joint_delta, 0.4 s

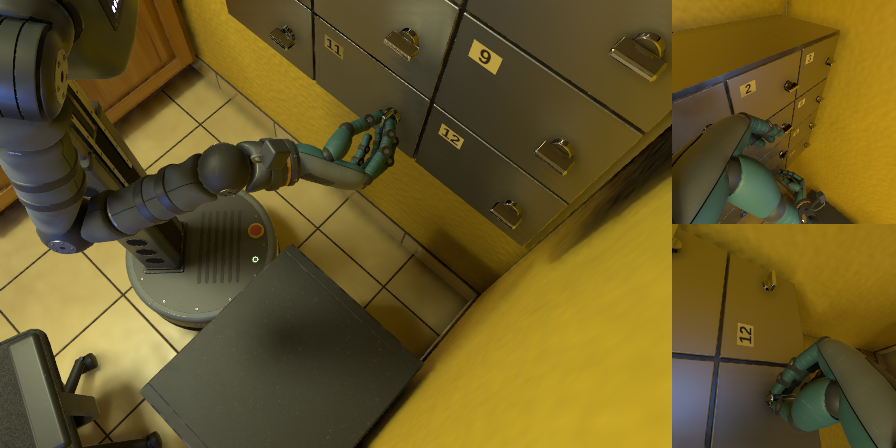R joints -16 11 4 136 25 -48 104, 443 -139 535, 66 75 0, 65 -58 -49, 4, tips 12 36 124, 21 50 124, 5 59 127, -13 55 123, -27 51 109. L joints 161 7 -65 67 110 -104 108, 230 -97 1008, 14 -62 -77, -97 -23 0, 96, tips 15 12 123, 21 -106 124, 4 -107 125, -13 -107 122, -28 -104 102. Torso joints 834. Camera 353 -515 1139, 3 36 -93, 100 -4 2

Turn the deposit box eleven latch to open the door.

R455506494502470588482496t512532484i499491496m499483491r501494497l500500500 L501501501503501500503500 T501
